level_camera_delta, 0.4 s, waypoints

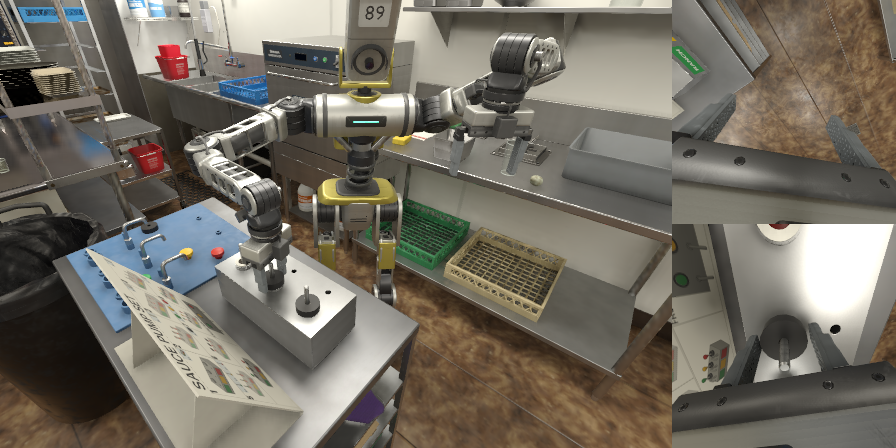R -143 511 548, 0 100 0, 48 0 88, 58. L 302 273 618, 0 100 0, 100 0 5, 110. Base. Camera 646, 0 55 83, 100 0 0

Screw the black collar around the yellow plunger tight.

R500501500500419500507 L500500500 B500500500
